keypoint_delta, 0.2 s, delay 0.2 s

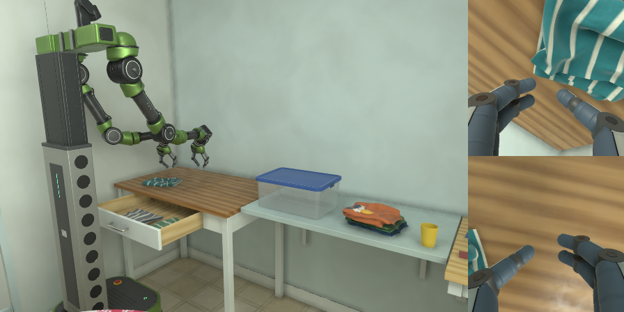R -223 482 2141, 13 96 27, 92 -1 -39, 28, tips 0 -23 145, 12 22 147, -12 22 147. L -436 496 2201, 25 94 24, -97 23 11, 26, tips 0 22 145, 12 -21 147, -12 -21 146. Base. Camera 1400, 0 20 98, 100 2 0

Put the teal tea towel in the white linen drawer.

R500500500504500498496500502t500500500i500501500m500500500 L535502503495502494483512474t500499500i500499500m500501500 B500500500
